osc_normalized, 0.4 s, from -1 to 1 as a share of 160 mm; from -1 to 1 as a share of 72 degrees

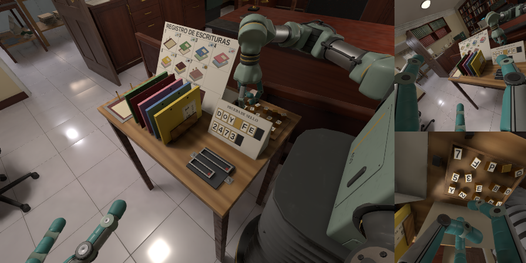R 438 -193 948, -5 10 -99, -93 35 8, 36, tips 0 28 102, 22 12 147, -21 12 146. L 434 389 1175, 54 -84 -7, -84 -54 -3, 142, tips 0 82 147, 71 -41 147, -71 -41 147. Camera 211 345 1411, 46 -51 -73, -80 -60 -8

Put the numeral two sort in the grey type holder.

[0.000, -0.024, -0.132, -0.013, 0.062, -0.058, 0.49, 0.000, 0.007, 0.000, 0.000, 0.000, 0.000, 0.000, 0.000, 0.000, 0.000, 0.000, 0.000, 0.000, 0.000, 0.000, -1.00, 0.000, 0.000, 0.000, 0.000, 0.000, 0.000, 0.000, 0.000, 0.000]
